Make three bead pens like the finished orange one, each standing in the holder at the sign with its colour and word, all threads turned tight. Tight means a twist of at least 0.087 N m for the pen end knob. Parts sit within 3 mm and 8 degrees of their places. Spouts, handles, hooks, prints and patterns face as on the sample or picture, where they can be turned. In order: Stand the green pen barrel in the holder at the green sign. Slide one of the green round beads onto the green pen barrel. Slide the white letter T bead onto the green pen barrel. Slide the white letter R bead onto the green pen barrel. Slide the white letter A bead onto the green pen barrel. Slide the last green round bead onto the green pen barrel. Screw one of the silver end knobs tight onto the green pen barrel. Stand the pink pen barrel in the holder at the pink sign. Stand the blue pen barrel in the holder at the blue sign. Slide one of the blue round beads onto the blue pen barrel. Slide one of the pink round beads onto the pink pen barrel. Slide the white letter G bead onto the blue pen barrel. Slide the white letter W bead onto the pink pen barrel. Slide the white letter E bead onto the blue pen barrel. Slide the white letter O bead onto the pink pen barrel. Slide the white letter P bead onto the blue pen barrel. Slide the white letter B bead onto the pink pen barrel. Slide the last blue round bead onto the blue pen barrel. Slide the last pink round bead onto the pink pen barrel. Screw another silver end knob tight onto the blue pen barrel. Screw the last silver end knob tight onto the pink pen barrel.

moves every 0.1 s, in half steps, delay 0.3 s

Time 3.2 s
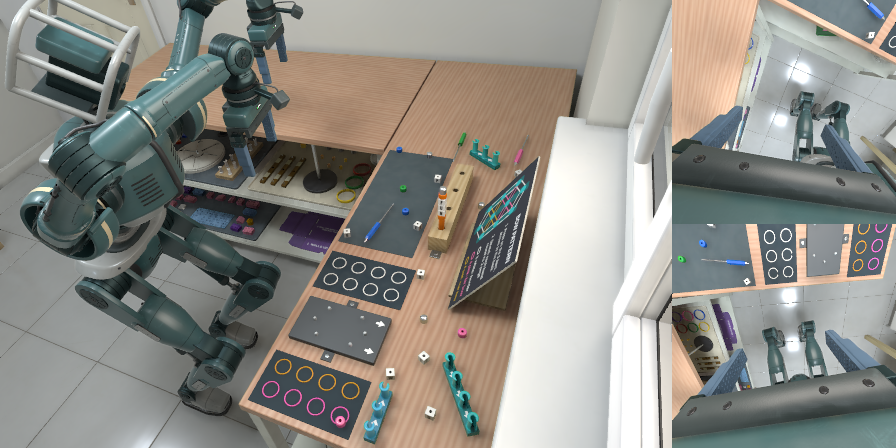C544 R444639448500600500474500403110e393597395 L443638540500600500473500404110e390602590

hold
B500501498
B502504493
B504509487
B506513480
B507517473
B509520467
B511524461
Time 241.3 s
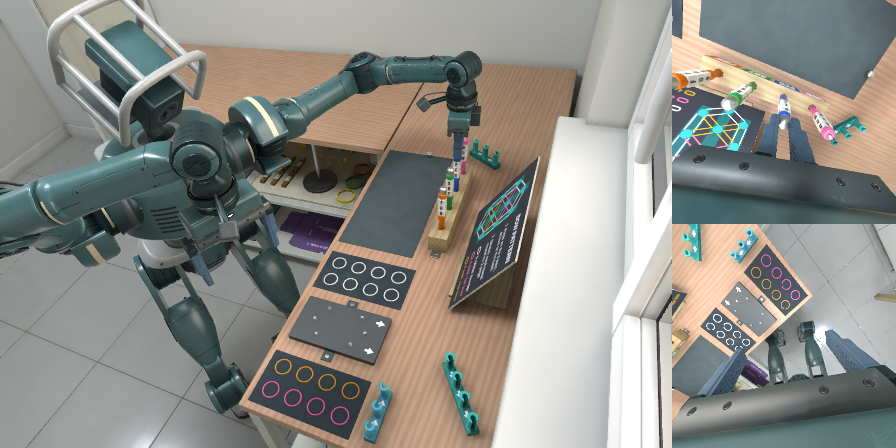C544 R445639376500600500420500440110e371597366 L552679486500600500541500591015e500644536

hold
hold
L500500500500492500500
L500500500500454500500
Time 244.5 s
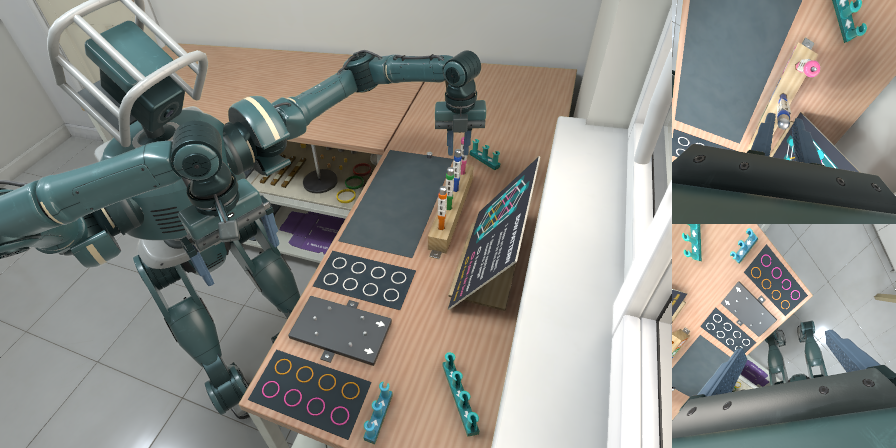C544 R445639377500600500420500440110e371597366 L552679486501600499600499501025e499644537

L499500502502456501475
L500500500500478500500
hold
L500500500500500500500
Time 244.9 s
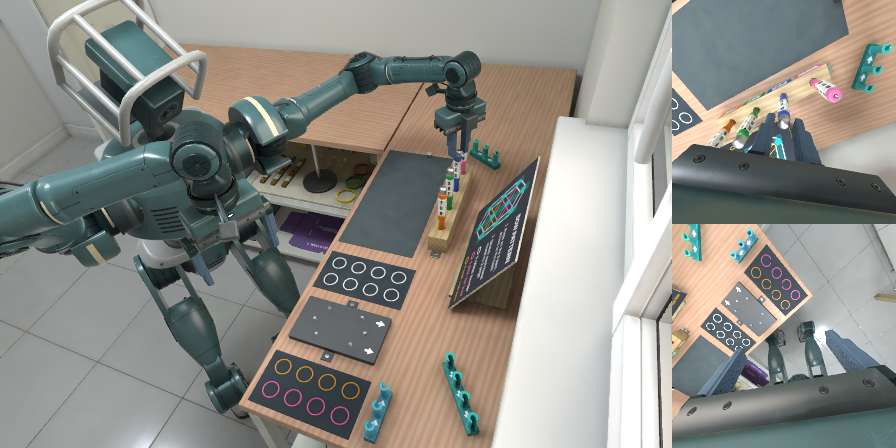C544 R445639377500600500420500440110e371597366 L552679487501600500587499549022e500645536

hold
hold
L500502500500548500500
L500502500500598500500
L500502500500618500500
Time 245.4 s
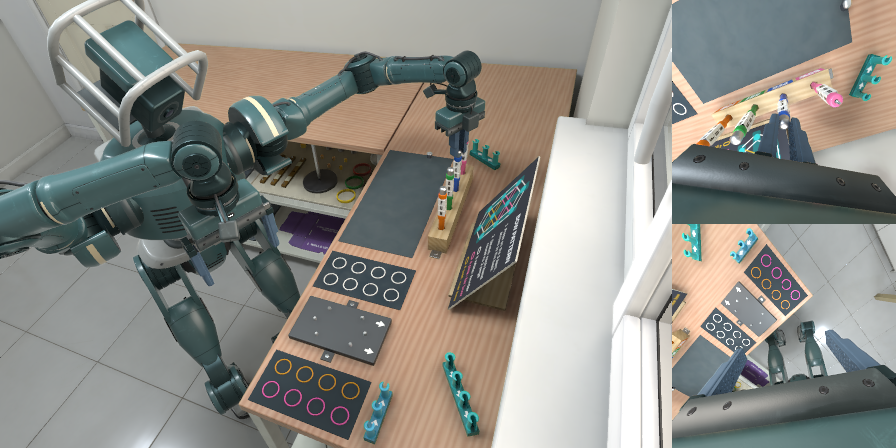C544 R445639376500600500420500440110e371597366 L552679486501600500585499552015e500645536

L500502500500620500500
L500502500500620500500
L500502500500618500500
L500502500500618500500
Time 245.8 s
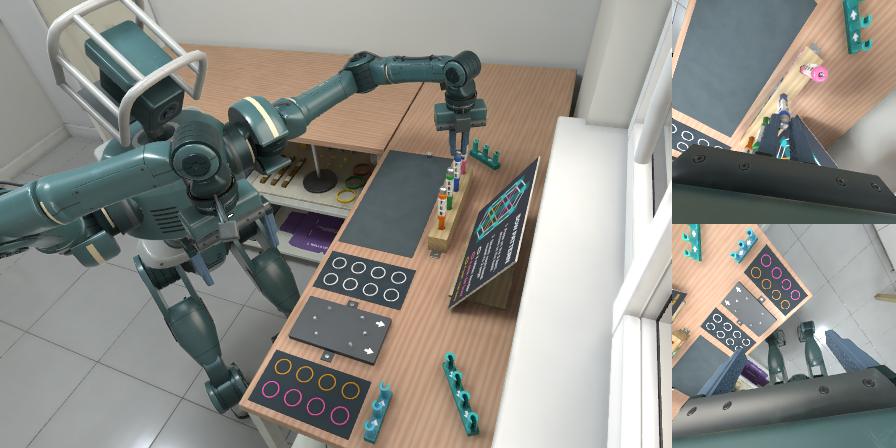C544 R445639376500600500420500440110e371597366 L552679486501600499597499475015e499644537

L500502500500620500500
L500502500498620499500
L500502500498620499500
L501502498500620500500e504506497
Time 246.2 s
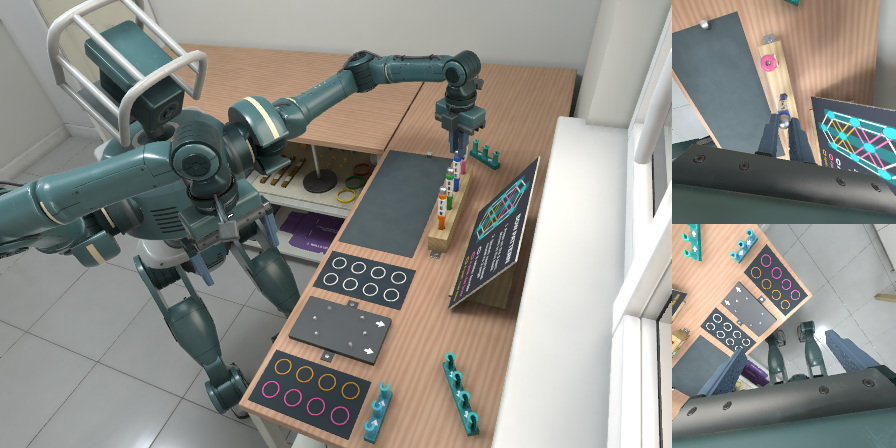C544 R445639376500600500420500440110e371597366 L552679486501600498553498415015e499644537

L501502498500620500500
L501502498500620500500
L500502500498620499500
L500502500498620499500
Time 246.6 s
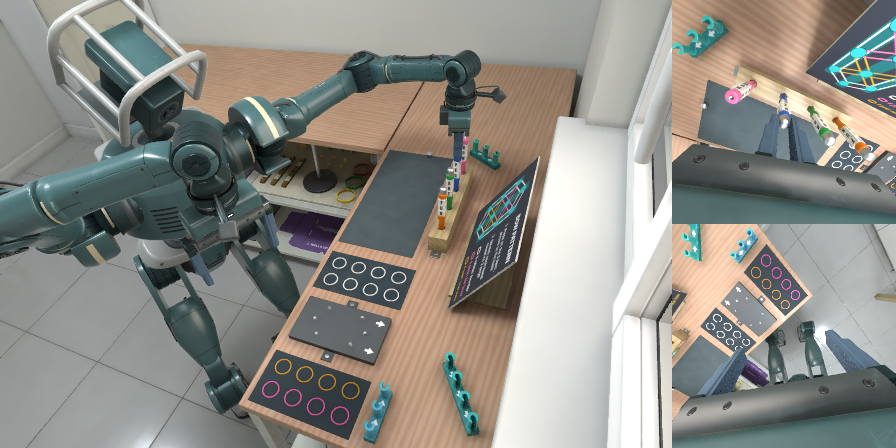C544 R445639376500600500420500440110e371597366 L552679486500600498457498410015e499644537

L500502500498618499500
L501502498500618500500
L500502500500620500500
L500502500498620499500
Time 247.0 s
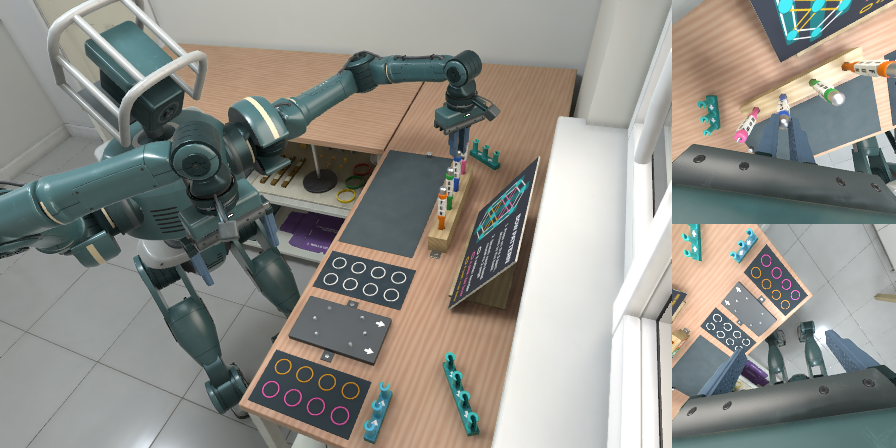C544 R445639377500600500420500440110e371597366 L552679486500600498406499466015e499644537

L500502500498614499500
L500502500500592500500e504508500
L501502498500564500500
L501502498500550500500
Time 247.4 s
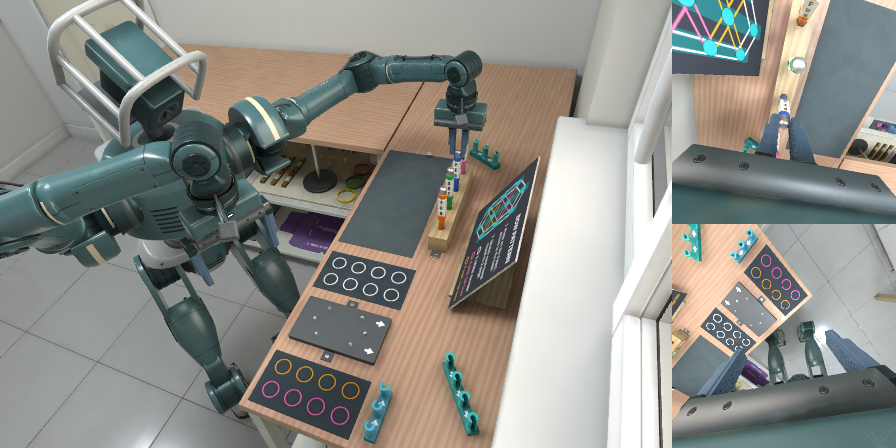C544 R445639377500600500420500440110e371597366 L552679486499600499419500559015e499644536

L500502500500546500500
L500502500497534501500
L500502500497522501500
L500502500500516500500
